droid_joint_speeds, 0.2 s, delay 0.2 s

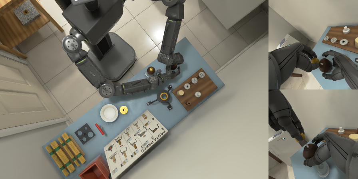R joints 61 16 -79 71 114 -21 19, 561 138 132, -32 85 -42, 94 35 0, 62, tips 13 2 104, 20 77 105, 5 77 105, -8 34 55, -18 33 50. L joints 123 13 -138 96 90 -73 130, 557 142 199, 0 0 -100, -55 -83 0, 16, tips 13 -25 104, 20 -51 105, 5 -54 105, -9 -36 47, -18 -35 43. Torso joints 692. Base. Camera 525 -231 1255, -5 7 -100, 75 66 0

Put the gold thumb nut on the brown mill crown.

[0.00, 0.00, 0.00, 0.00, 0.00, 0.00, 0.00, 0.23, 0.000, 0.000, 0.000, 0.000, 0.000, 0.000, 0.000, 0.000, 0.000, 0.000, 0.000, 0.000, 0.000, 0.000, 0.000, 0.00, 0.00, 0.00, 0.00, 0.00, 0.00, 0.00, 1.00, 0.000, 0.000, 0.000, -0.001, 0.005, -0.002, -0.002, 0.006, -0.003, 0.000, 0.000, 0.000, 0.000, 0.000, 0.000, 0.000, 0.000, 0.000, 0.00]
